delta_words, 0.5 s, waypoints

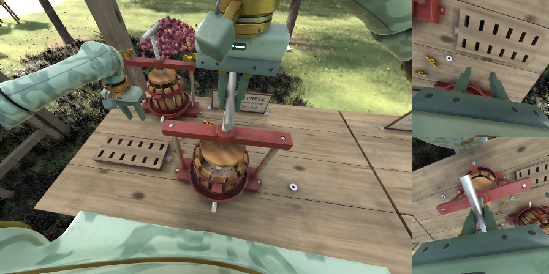R 46 180 212, 1 100 -1, -97 1 23, 18. L -265 387 378, 1 100 0, -99 1 14, 42. Base. Head 9 54. Camera 1367, 0 81 59, 100 0 0

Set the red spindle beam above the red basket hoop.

R down 7 near 1 tipaway 0 close 18 L right 0 B500500500 E499500
